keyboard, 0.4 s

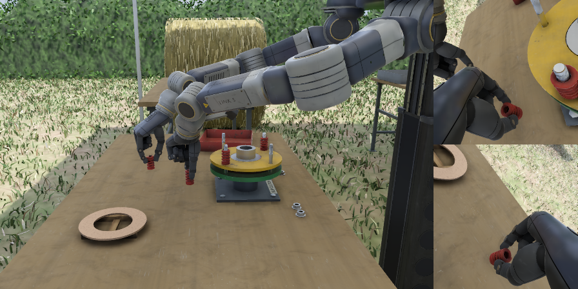R -197 344 1041, 0 100 0, -90 0 -44, 8, tips 15 31 124, 17 61 126, 7 45 62, -10 43 56, -22 42 51. L -74 346 928, 0 100 0, 34 0 -94, 8, tips 16 -31 124, 16 -63 126, 7 -44 63, -10 -42 56, -22 -42 51. Base. Camera 424, 0 28 96, 100 1 0

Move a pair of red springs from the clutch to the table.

R> f39 x8 L> f39 s1 x8
